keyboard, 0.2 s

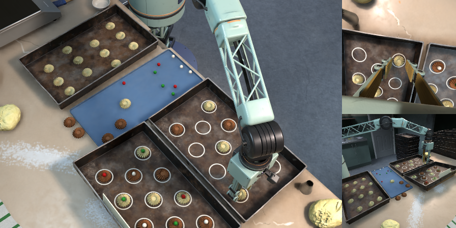R 242 1196 478, 0 100 0, -76 0 -65, 52. Base. Camera 2111, 1 84 54, 100 -1 0

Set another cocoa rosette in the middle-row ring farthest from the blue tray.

> a14 r36 w6
